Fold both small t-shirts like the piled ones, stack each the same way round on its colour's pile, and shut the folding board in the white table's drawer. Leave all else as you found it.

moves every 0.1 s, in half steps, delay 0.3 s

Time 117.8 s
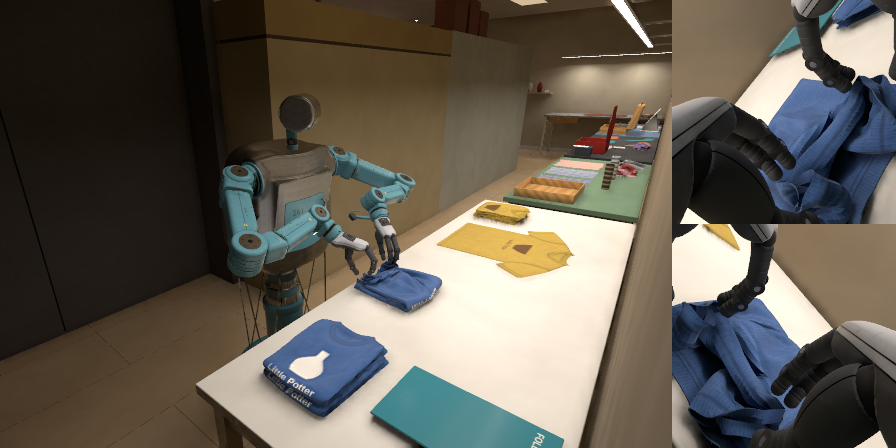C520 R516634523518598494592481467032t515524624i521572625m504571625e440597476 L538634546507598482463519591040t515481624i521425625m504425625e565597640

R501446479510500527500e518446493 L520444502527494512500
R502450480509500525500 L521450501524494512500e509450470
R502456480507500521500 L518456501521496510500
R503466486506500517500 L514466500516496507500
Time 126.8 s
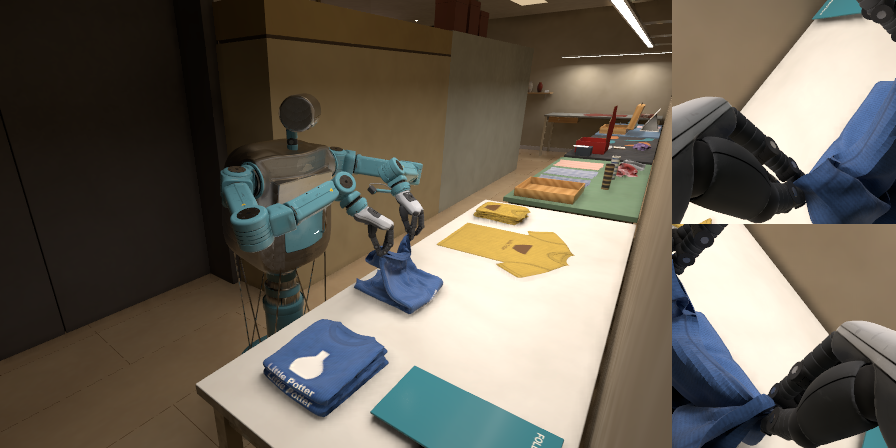C520 R529611505507600497593492464000t514540625i522551626m506545624e444580473 L556611537505600493443509582000t514457624i522447626m504457622e568581627

R524472473501502501500 L529474478
R525474471501502501500 L531472477501500501500
R528474471501502501500 L531474477e498476482
R528474471500502503500 L532476475501500501500
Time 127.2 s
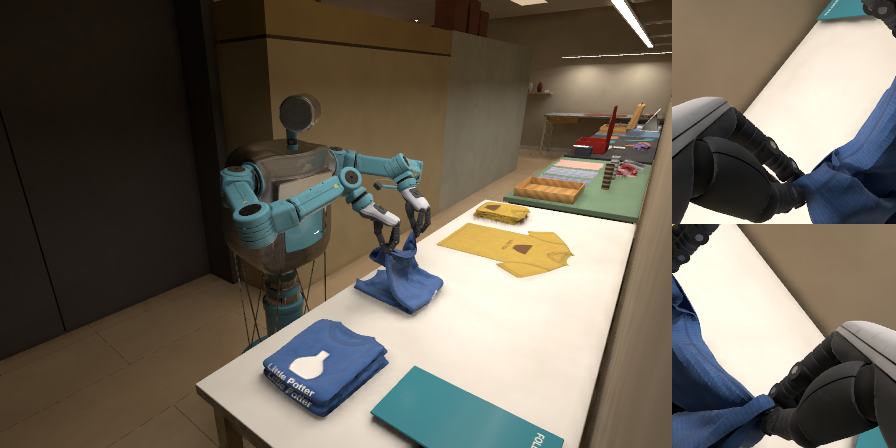C520 R533606501506600498592493462000t514540625i522551626m506545624e446578473 L561607533504600494443507582000t514457624i522447626m504457622e568578624

R528478471500502503500 L534476477504500501500
R529480470501502504500 L533480474506500503500
R532482470503502506500 L535482472507500504500
R535484470503500508500 L536484471506500506500
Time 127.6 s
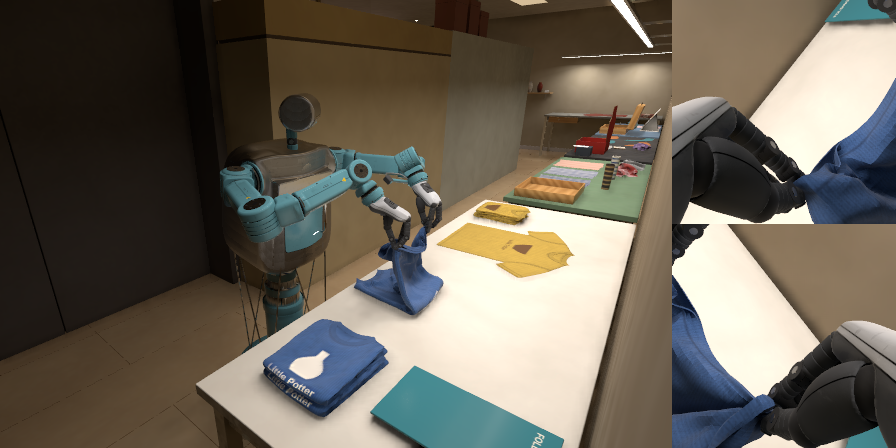C520 R539601494504600498592495461000t514540625i522551626m506545624e450574475 L568601528503600496443504582000t514457624i522447626m504457622e568574619

R535486470503500508500 L535486472506500506500
R533488468503500508500e530476518 L535488472506500503500
R532488470502500507500 L535486470506500503500
R529488473503500506500 L531488474506500503500
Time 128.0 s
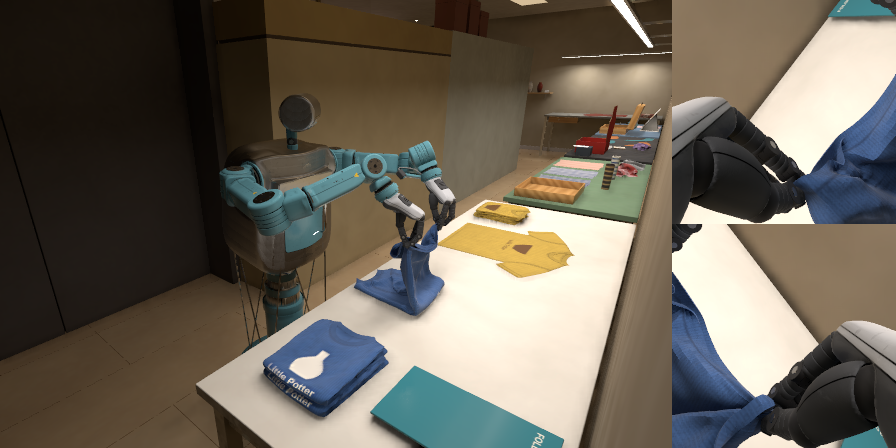C520 R546598488498600501592502460000t514540625i522551626m506545624e457571478 L575598522498600501443498582000t514457624i522447626m504457622e565571611

R525490480501500504500 L526490478506500503500
R518492484500500503500 L521494484
R514494488500500503500 L514494488501500501500
hold
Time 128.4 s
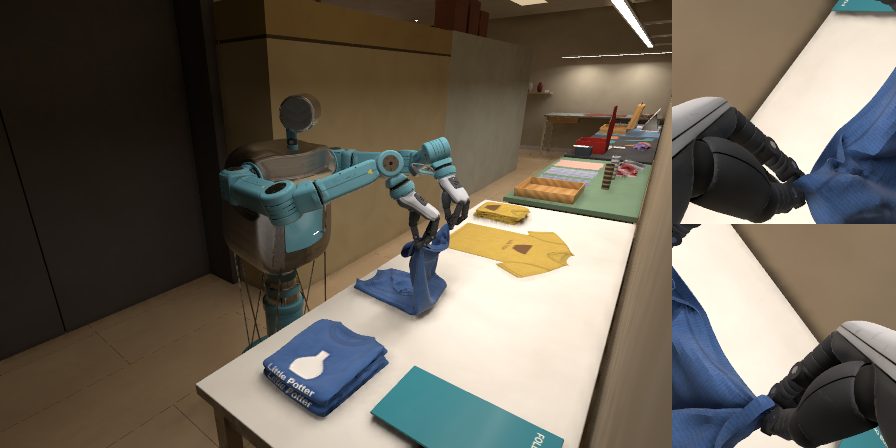C520 R552595482493600503592508460000t514540625i522551626m506545624e463567482 L582595517496600506443492582000t514457624i522447626m504457622e562567603

hold
R499500499
hold
hold
